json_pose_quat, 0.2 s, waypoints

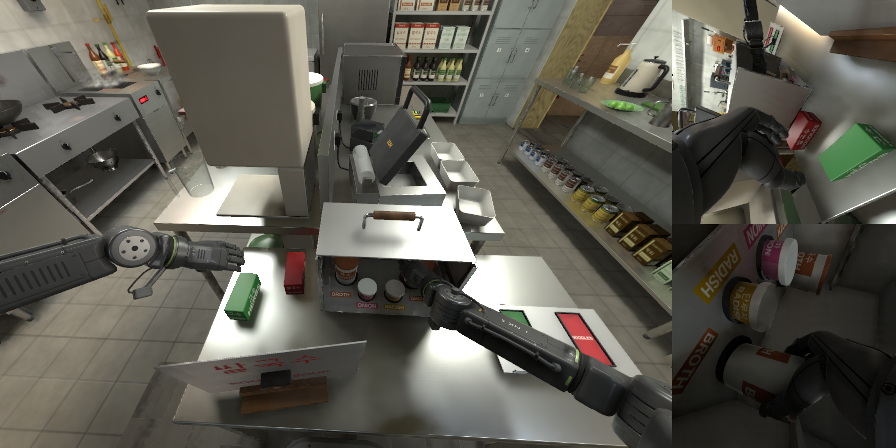R 562 -212 85, 73 -43 -53, 51 86 0, 61, tips 13 1 105, 18 74 105, 3 75 105, -10 75 102, -23 74 92. L 466 289 189, 45 7 -89, -10 100 3, 50, tips 12 -8 105, 18 -70 106, 3 -70 106, -11 -70 102, -23 -72 92. Base. Camera 135 5 671, 72 4 -70, 5 -100 0
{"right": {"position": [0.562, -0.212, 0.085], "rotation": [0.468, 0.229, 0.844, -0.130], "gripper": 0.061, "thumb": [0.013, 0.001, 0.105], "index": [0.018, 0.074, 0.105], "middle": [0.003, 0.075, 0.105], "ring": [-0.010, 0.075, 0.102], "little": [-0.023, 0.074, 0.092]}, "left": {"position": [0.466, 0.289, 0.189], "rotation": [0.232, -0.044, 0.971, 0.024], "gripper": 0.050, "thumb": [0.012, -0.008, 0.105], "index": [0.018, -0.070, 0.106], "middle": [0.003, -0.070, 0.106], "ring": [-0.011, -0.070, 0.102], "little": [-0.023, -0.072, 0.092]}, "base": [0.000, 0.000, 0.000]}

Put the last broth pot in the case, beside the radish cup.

{"right": {"position": [0.572, -0.211, 0.084], "rotation": [0.468, 0.229, 0.844, -0.129], "gripper": 0.046, "thumb": [0.011, 0.023, 0.104], "index": [0.017, 0.062, 0.105], "middle": [0.003, 0.067, 0.105], "ring": [-0.010, 0.071, 0.102]}, "left": {"ring": [-0.011, -0.071, 0.102]}}
